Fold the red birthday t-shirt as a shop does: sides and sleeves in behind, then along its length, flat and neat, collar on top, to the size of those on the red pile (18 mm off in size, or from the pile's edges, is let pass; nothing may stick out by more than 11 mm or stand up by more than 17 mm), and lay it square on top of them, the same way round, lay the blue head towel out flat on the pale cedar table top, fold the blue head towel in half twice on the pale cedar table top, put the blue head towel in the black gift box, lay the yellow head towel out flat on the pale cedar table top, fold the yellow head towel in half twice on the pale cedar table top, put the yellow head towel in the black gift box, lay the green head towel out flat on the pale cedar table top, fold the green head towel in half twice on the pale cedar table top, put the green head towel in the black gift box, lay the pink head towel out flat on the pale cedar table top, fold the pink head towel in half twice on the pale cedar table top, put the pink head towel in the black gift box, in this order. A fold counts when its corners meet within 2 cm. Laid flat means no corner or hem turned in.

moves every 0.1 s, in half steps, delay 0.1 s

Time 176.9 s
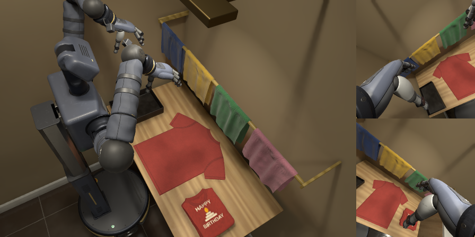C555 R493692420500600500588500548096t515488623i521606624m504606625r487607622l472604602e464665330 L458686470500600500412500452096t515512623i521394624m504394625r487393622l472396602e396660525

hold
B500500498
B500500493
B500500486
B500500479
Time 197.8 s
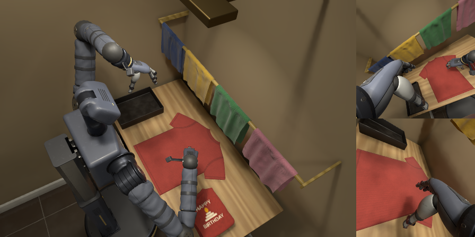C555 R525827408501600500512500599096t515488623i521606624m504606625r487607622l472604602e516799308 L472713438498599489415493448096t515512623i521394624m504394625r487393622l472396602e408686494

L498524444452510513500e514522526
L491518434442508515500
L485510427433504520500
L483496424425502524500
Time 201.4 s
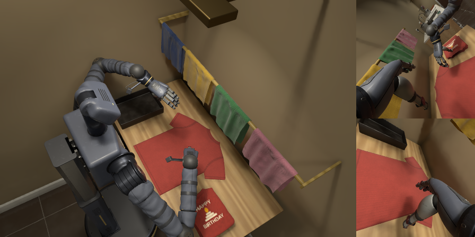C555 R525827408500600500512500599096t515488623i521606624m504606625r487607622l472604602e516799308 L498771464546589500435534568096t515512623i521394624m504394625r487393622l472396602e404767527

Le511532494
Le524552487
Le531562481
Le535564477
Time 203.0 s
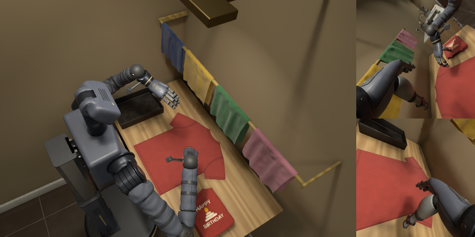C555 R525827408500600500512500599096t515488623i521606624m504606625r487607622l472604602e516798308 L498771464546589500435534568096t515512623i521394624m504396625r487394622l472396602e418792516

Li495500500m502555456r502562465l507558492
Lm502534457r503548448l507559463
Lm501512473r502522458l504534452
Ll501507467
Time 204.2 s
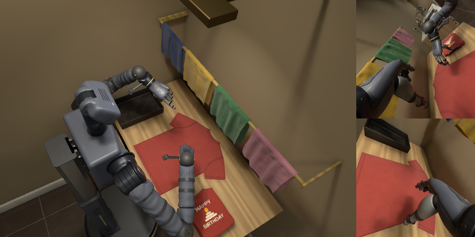C555 R518828415500600500506500600095t515493624i521602625m504603625r488603622l472602603e516803314 L499779468545589503436530571064t515509624i515403626m506456575r490460566l479461560e414795516

R446512541499488502500t500503501m500499500r500496500l500497502 L511558529511506505500t500493501i500501500m500500499l500500499
R447512542500486500500t500513502i500493501m500497500r500494500l500496502 L511558529509506504500t500499500i500496499
R448512540500486500500t500503500i500497500m500495500r500495500l500498501 L510558531509504504500t500498499i500501499
R446512539500488500500i500496500m500495500r500495500l500498501 L510558531510504502500t500496501i500503501
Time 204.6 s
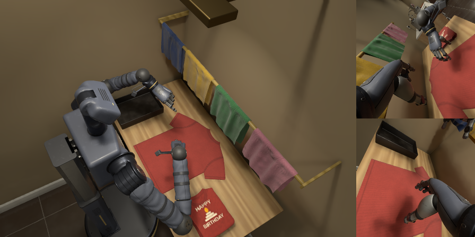C555 R508831422500600500497500600083t515500626i521596626m504600625r488598622l472599605e516809322 L501790474543590506439524575060t515504625i515401626m506456574r490460566l479461559e410797515

R447514537502488501500t500497498m500495500 L512558532512506503500t500482502i500518503m500500498r500500498l500500499
R450514536502486501500t500501499i500497499m500495500r500495500l501498501 L512558530511506505500t500496500i500503500m500500501r500500501l500500501
R451514534500486500500t500503500i500497500m500495500r500497500l501498501 L512556530509506504500t500502499i500498498m500500501r500500501e493514492
R449516534500488500500t500506501m500498500r500495500l501494502 L512556532510506502500t500506498i500493497
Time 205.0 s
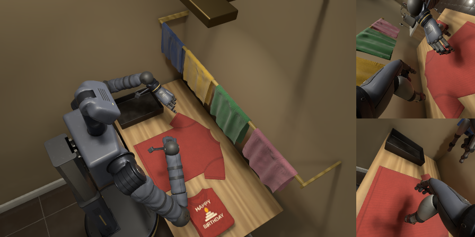C555 R497834430500600500488500599078t515500624i521593625m504594625r488593622l472598606e514814332 L504802481540591512441516579045t515494626i515412628m506456573r490460566l478461559e406799514

R450516532500488500500t500520500i500491501m500495500r500497500l500494503 L512558532510506502500t500500499i500498499
R451516530500488500500t500503500i500496500m500495500r500495500l500497501 L512556532509504504500i500504500
R452518528502486501500t500500499m500495500l500496501 L514556531509504504500t500495500i500505500
R452518528502486501500t500502499i500499499r500495500l500494501 L514556531509506504500t500495500
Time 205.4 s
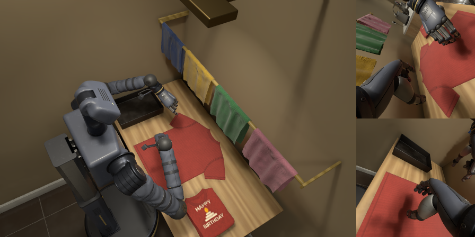C555 R486837437500600500478500598062t515510625i521586626m504588625r488588622l473592608e512819342 L506814488539591516444509582049t515497624i515409626m506456574r490460566l478461560e405802512

R452518526500488500500t501519498i500492500m500495500 L513556533510506502500t500495500i500504500
R453518525500490500500t500503500i500496500m500495500r500495500l500495500 L513554535506504501500t500496500i500505500
R453520525500490500500t499498500i500496500m500495500l500497500 L513554535504504502500t500496500
R454522523500490500500t499496501i500498500m500498500l500498500 L513554535t500496500i500504500
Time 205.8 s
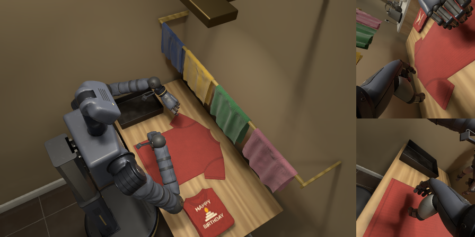C555 R476841442500600500470500595049t516518624i521582626m504583625r488583622l473584609e508822349 L509827496537591519447504585040t515491624i515415626m506456574r490460566l478461560e405803511

R455524521500490500500t500502500i500499500r500497500l500497500 L515554534502502501500t500496500i500505500
R455524521502490501500t501513499i500495500m500498500r500495500l500495500 L514556535502504501500t500496500
R454524518502490501500t500503500m500495500r500495500l500495500 L514554535i500505500
R455526516500490500500t500502500i500495500r500495500l500495500 L514552535503504499500t500497500i500505500
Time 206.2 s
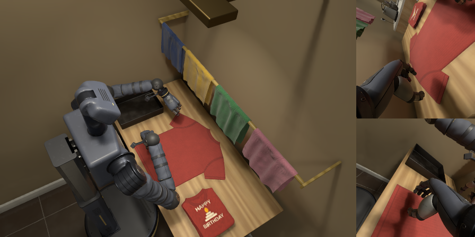C555 R465847448500600500462500592041t516522624i521577626m504580625r488577622l473579609e502825356 L512840504537591519450502586032t515486624i515421626m506456574r490460566l478461560e408806509

R455528516500490500500i500496500m500495500r500496500l500496500 L516552536t500497500i500505500
R457528515500492500500t500502500i500495500m500495500r500495500l500496500 L516552536502504501500t500496500i500505500
R461526513500492500500m500495500l500497500 L513548533t500496500i500505500
R466522511502492501500t500507499i500496500m500498500r500497500l500497500 L511540529502502501500t500496500i500505500
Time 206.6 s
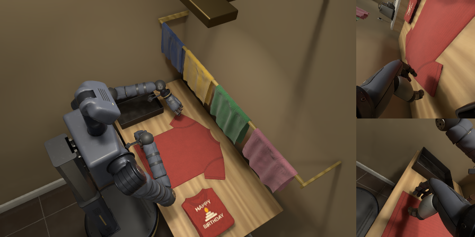C555 R456853451500600500456500590036t515522624i521572626m504573625r488572622l472574609e498827360 L516851512537591519452501588025t515482624i516427626m506456574r490460566l478461560e413807507

R475518506502494501500t501518496i500491498m500496499 L510530522502502501500t500496500
R481512502500496500500t500502500i500498500m500499500 L508520515t499496500i499502500
R490506502t499495501i500502500m500498500 L503512508t500494499i500507499m500500499r500500499l501500499
Rt499491502i500504501 Lt500499500i499500500m500501500l501500500
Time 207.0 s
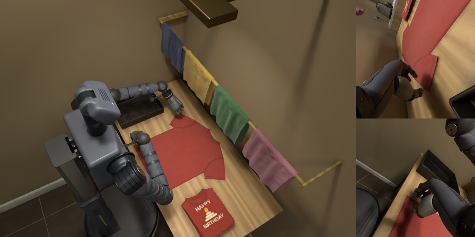C555 R452856452500600500453500588023t516531623i521567625m504571625r488570622l472572609e496828361 L517856515537591519453501588020t515478624i515430626m506456574r490460566l478461560e416807506

Lt500499500i500499500m500500501
Lm500500501
hold
R501502498 L502502501
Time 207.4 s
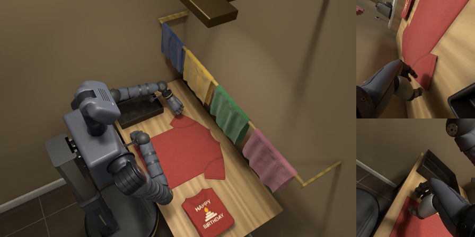C555 R452856452500600500453500588030t515524624i521570625m504570625r488570622l472572609e496828362 L517856516537591519453500588018t515476624i515430626m506457575r490460566l479461560e416807506

R501504498 L502504501
R501508498 L503506499
R501512498 L504510497
R501516498 L504514497
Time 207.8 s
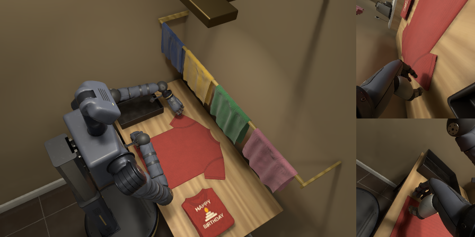C555 R452857452500600500453500588030t515524624i521570625m504570625r488570622l472572609e496828361 L517857516537591519453500588018t515476624i515430626m506457575r490460566l479461560e417808506

R501516498 L504516497503500499500
R502516496 L503516499
R502514496 L503514499
R501510498 L503510499
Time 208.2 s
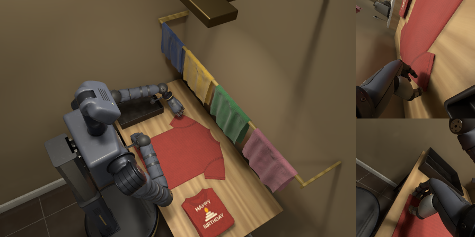C555 R452861451500600500453500588030t515524624i521570625m504570625r488570622l472572609e495828359 L518861515538590520453500588018t515476624i515430626m506457575r490460566l479461560e418809504

R500508500 L503508499
hold
hold
hold
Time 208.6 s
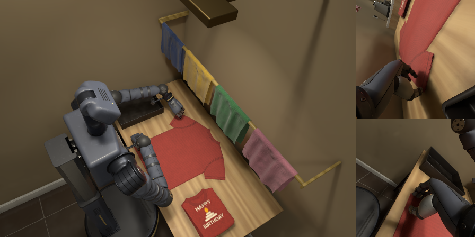C555 R452862451500600500453500588030t515524624i521570625m504570625r488570622l472572609e495828359 L519862515538590520453500588018t515476624i515430626m506457575r490460566l479461560e418809504

hold
R500502500 L500502500
hold
R500504500 L500502500
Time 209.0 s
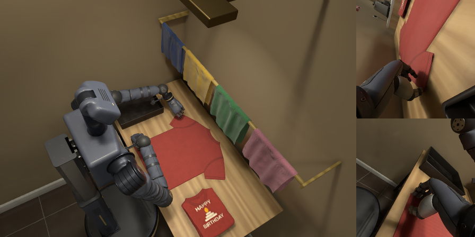C555 R452862451500600500453500588030t515524624i521570625m504570625r488570622l472572609e495828359 L519862515538590521453500588018t515476624i515430626m506457575r490460566l479461560e418809504

L500502500
L500504500
R498502499
L501502498
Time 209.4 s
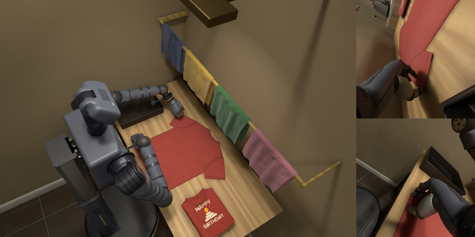C555 R452863451500600500453500588030t515524624i521570625m504570625r488570622l472572609e495829359 L519863516538590520453500588018t515476624i515430626m506457575r490460566l479461560e418809504

R501502498
hold
hold
hold
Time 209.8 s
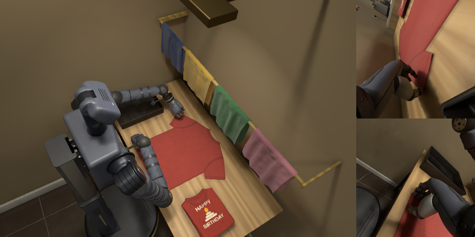C555 R452863451500600500453500588030t515524624i521570625m504570625r488570622l472572609e495829358 L519863515538590521453500588018t515476624i515430626m506457575r490460566l479461560e418809504

hold
R500502500 L500502500
L500506500
R500504500 L500506500
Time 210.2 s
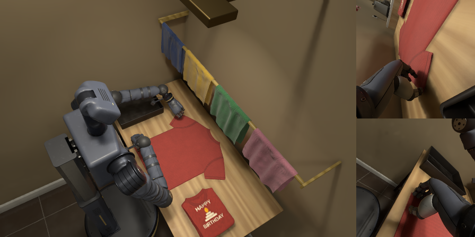C555 R452863451500600500453500588030t515524624i521570625m504570625r488570622l472572609e495829358 L519863515538590521453500588018t515476624i515430626m506457575r490460566l479461560e419809504

L500504500
L500504500
R500502500 L500506500
Rt500499500 L500508500
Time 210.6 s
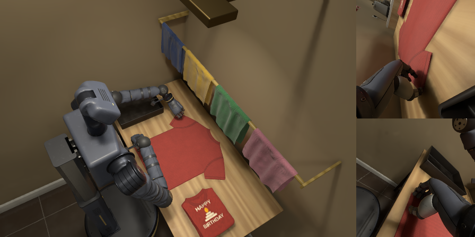C555 R452864451500600500453500588030t515524624i521570625m504570625r488570622l472572609e495829358 L519864515538590520453500588018t515476624i515431625m506457575r490460566l479461560e419810503

R500504500
L499508502
hold
Rt501499500
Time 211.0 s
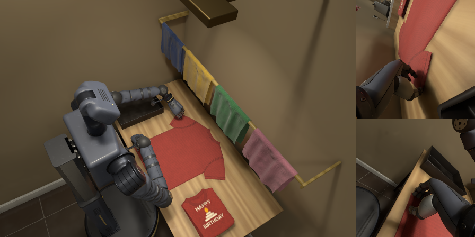C555 R452864451500600500453500588031t515524624i521569625m504570625r488570622l472572609e495829358 L519864515538590520453500588017t515476624i515431625m506457575r490460566l479461560e419810503

Lt501500500
Li499498500
Ri501501500
hold
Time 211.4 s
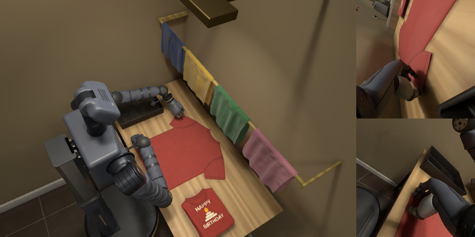C555 R452864451500600500453500588031t515524624i521569625m504570625r488570622l472572609e495829358 L519864515538590520453500588018t514476624i515430625m506457575r490460566l479461560e419810503

hold
Rt501502500i500499500r500496500l500496500 L500508500t501498500i501502500
R501504498t501512497i499493498m500497499r500494500l500494500 L501506498t502487497i502512497m500500498r500500498l500500498
R502504496t503525493i499487497m500494498 Lt503475493i504524493m500500497r500500497
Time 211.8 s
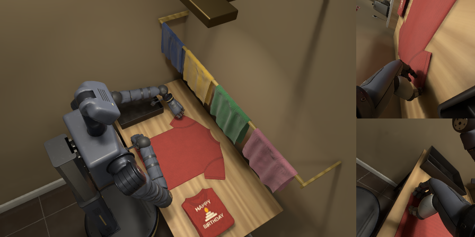C555 R452864451500600500453500588030t515524624i521569625m504570625r488568622l472570609e495829358 L519864515538590521453500588017t514476624i515431625m506457575r490460566l479461560e419810503

Rt504536485i499481494m500490497 L501508498t504464485i506535485m500500497r500500497l501500497
R504502497t504531485i499482494m500490497r500497500l500498500 L501506498t504469484i505530484m500500497r500500497
R502500496t502519490m500492498r500496500l500496500 L500504496t503477489i504522489m500500497r500500497l501499497
R502502496t503519491i500484495m500493499r500495500l500495500 Lt504473486i505525486m500500497r500500497
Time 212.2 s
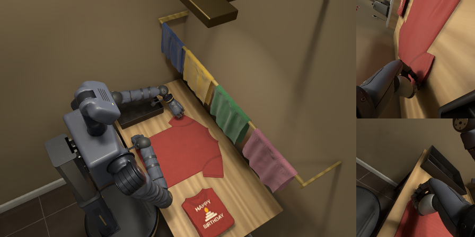C555 R452864450500600500453500588000t516547618i520560623m504560622r488563622l472566609e495829358 L519865515538590521453500588000t516460621i517446621m506456571r490460562l479461556e419810503

R504502497t503517492l500496500 L502506496t504473487i505525487m500500497r500500497l500500498
R504502497t503518491i500482494m500493499r500496500l500496500 L502506496t504471485i506527485m500500497r500499497l500500498
R503504495t502516492i499483494r500496500l500496500 L503506495t504473486i506526486m500500497l500500498
Ri498484494r500496500l500496500 Lt504470485i506529484m500500497r500499498l500499498
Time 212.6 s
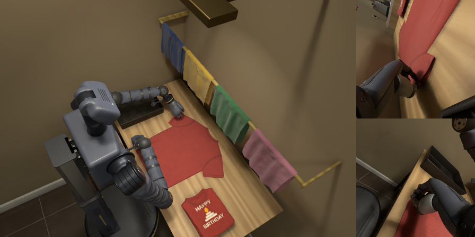C555 R453864450500600500453500588000t516548619i522559624m504558624r488558622l472560609e495828357 L519865514538590521453500588000t516460621i517446622m506456567r490460558l479460553e419810503

R503506495t502514494i498485495r500497500 L503506495m500500497r500499498
Rt503520490i498481493m501492497r500498500l500498500 L503506495t505468483i507531482m500499498l500499499
R504506495t503521489r500498500 L503508495t505466481i507532480m500499498r499499499l500499499
R504506495t504525485i498478490m501490496r500498500l501498500 L503508495r499498499
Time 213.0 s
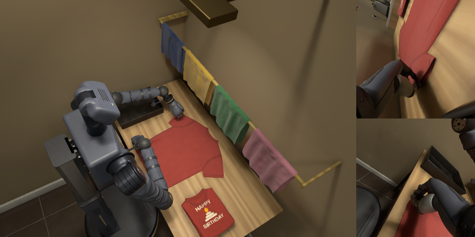C555 R453864449500600501453499588000t516548620i522558625m504557624r488555622l472557609e496828356 L520865513538590521453500588000t516460622i517446623m507456564r490459556l478459552e419810503

R505506494t504526484i498477489r500498500l501498500 L503508495t505465481i507533480
Rt504526484i496478490m500489495r500498500l500498500
Rt504526484l500498500 L502506496t505465480i507533479
Lt505464479i507534478
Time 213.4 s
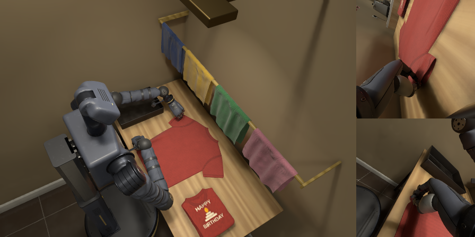C555 R453864448500600500453499588000t515549619i521556625m504557625r488553622l472554609e496828355 L520865513538590521453500588000t516461623i517446624m507455563r490457556l478458551e419810502

Rt506526484i498478490m501489495r500499500 Lt505463479
Rl500499500
Rm501488495r500498500
Rt506527483i497478489
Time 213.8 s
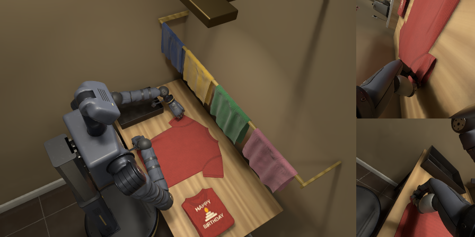C555 R453864449500600500453499588000t515549620i522556625m503556625r488552622l472553609e496828355 L520864513538590521453500588000t516460623i517446624m507455563r490457556l478458551e419810502

hold
Ri497477489l500499500
Rm502488494
hold
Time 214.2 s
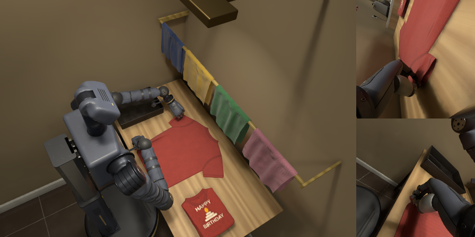C555 R453864448500600500453499588000t514550620i522556625m503556625r488551622l472552609e496828355 L520864513538590521453500588000t516460623i517446624m507455563r490457556l478458551e419810502

hold
hold
Rt506527483
hold
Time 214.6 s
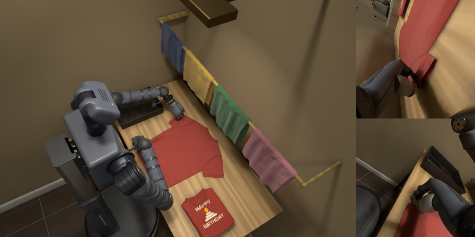C555 R453864448500600501453499588000t514550620i522556625m505556625r488551622l472552609e496828355 L520864513538590521453500588000t516460623i517446624m507455563r490457556l478458551e419810502

hold
Rr500499499
hold
hold
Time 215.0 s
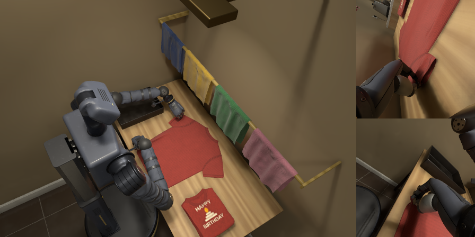C555 R453864448500600501453499588000t514550620i522556625m505556626r488550622l472552609e496828355 L520864513538590521453500588000t516460623i517446624m507455563r490457556l478458551e419810502

hold
hold
hold
hold
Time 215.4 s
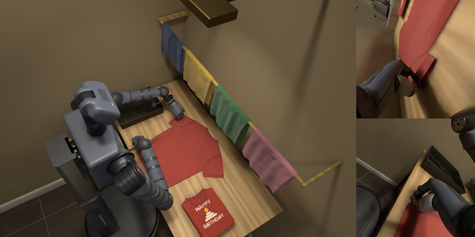C555 R453864448500600500453499588000t514550620i522556625m505556626r488550621l472552609e496828355 L520864513538590521453500588000t516460623i517446624m507455563r490457556l478458551e419810502

hold
hold
hold
hold
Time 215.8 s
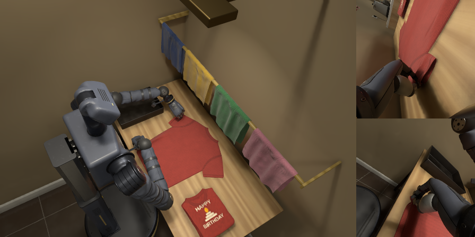C555 R453864448500600500453499588000t514550620i522556625m505556626r488550621l472552609e496828355 L520864513538590521453500588000t516460623i517446624m507455563r490457556l478458551e419810502

hold
R501504498499500502500 L501500498
R503502499 L501492498501500503500
R501498498502500501500 L504482497503500504500i507535478
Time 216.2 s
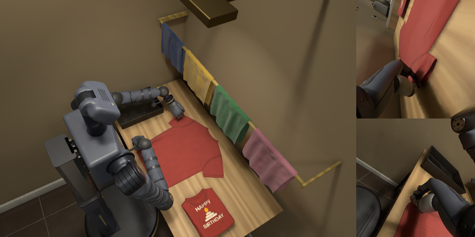C555 R454864448499600500453499588000t514550620i522556625m505556626r488550621l472552609e496828355 L520864512537591521453499588000t516460623i517446624m507455563r490457556l478458551e419810503

R502494496504500502500 L504470495505500503500t504469484i506529483
R500490496505498503500 L504462491505500503500t502476490i504523489m500499498r500499499l500499499
R502486496507498503500m500487493 L505460489505500504500t502483494i503516494
R502486496507500503500t506527483 L506460487505500504500m500500499
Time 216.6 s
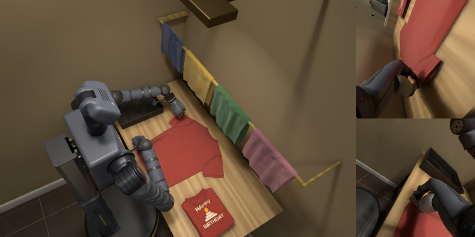C555 R454862448498600503452496588000t514550620i522556625m505557626r488550621l472552609e497828354 L521858511535590524453495588000t516460623i517446624m507455562r490457555l478458551e419809504

R503488495505500503500 L509462486506500505500i502518492m500500501
R503488495505500503500i498476489r500499500 L511464481506500505500t500482493
R503488493506500505500 L512464475505500503500m500500501r500500501l501501500
R505490489506500505500l500499500 L515466472505500503500i496515493
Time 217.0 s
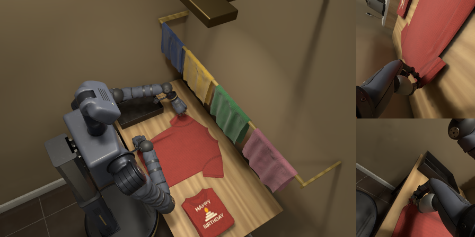C555 R454859447495600509452490587000t514550620i521555626m503556626r488550621l472552609e498827350 L523849507532590528453490588000t513456622i524449624m507454562r490456555l478458550e422806506

R505490489505500503500t507528482i498476488m501486493 L516468470505500503500i495513494
R505492489505500503500 L517472468505500503500
R506492492507500503500 L517474468505500503500t506493497
R506492492505500503500r500499500 L517476468506500505500i500511495
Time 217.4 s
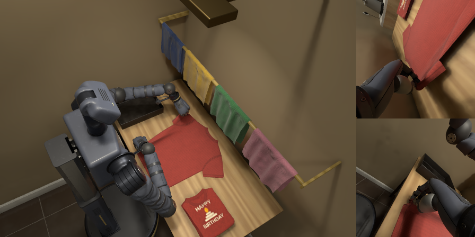C555 R455857445493599513453485587000t513550620i522555626m501556626r488549621l472551609e500827345 L526843501530590532453485587000t508448619i518455622m507455562r490456556l478458550e426804506

R505492489505502503500t507528483 L519476465507500503500
R505492489505502504500 L518482462505500503500t506493498i501506497
R506496487505500504500 L520484461505500503500t506489495i501509494
R504496491505500503500 L517488468t507484492i502514491
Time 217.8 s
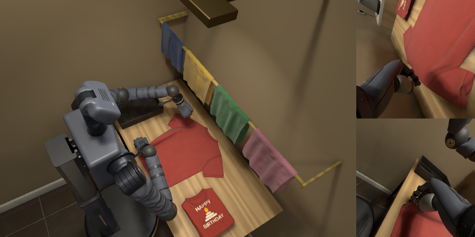C555 R457856443490598517454481586000t513551620i522555626m501556626r488549622l472551609e501826341 L531838493528589536454480586000t509448619i519460620m507455562r490456556l478458550e432803504

L508496484502500501500t510480489i504517489
Lt510477486i504519487
Lt511476484i505520485
L500500500t510480488i504515489m500500499r500499498l500499499
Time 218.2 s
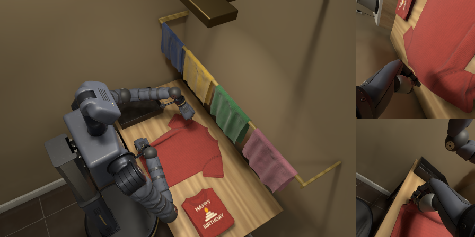C555 R457855442490598518454479586000t513551620i522555626m501556626r488549622l472551609e501825340 L532838491528589537454479586000t509446618i519463618m507454562r490456556l478458550e433803503

Lt508489495i502507494m500499498
Lt506493498i502501497l500499499
Lt504503504i500489504m500501503r500501500l500500499
Lt501522509i498470509m499503529r500507516l502505505
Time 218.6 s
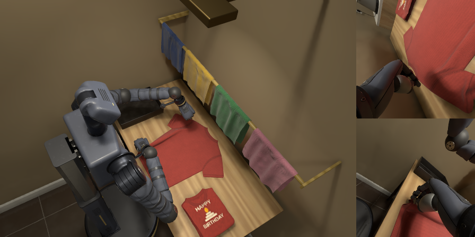C555 R457855442490598518454479586000t513551620i522555626m501556626r488549622l472551609e501825340 L532838491528589537454479586000t508446618i520462616m506453561r490456554l478457549e433803503

Lt501545508i500444508m498482555r499498547l504508528
Lt502553504i502445506m497447559r496456565l500487553
Lt504541498i504462499m499445535r497436550l492448552
Lt505527496i503481497r499446520l491435526
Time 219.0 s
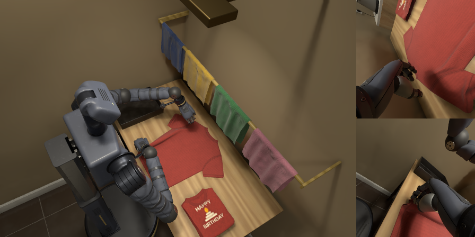C555 R457855442490598518454479586000t513551620i522555626m501556626r488549622l472551609e501825340 L532838491528589537454479586060t510491627i520407626m504424623r488439615l479460592e433803503

Lm500483500r500476501l494451500
Lt502509499m500489500r500488498l499481495
Li500499500r500491499l500493497
Lr500494499l500497498
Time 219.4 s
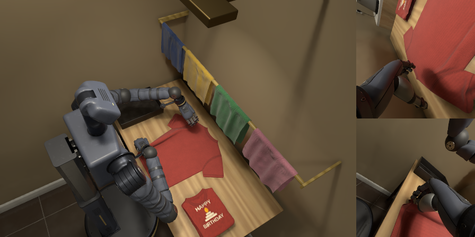C555 R457855442490598518454479586000t513551620i522555626m501556626r488549622l472551609e501825340 L532838491528589537454479586096t514512623i522395623m504395626r487397622l472400604e434803503

L499500502i499500501m500500499r500499500l500497498
L496500505t501499501i499501502m500501500
L495500506497500501500t501497501i499503502m500503500r500502500l501502501
L493500510495500502500
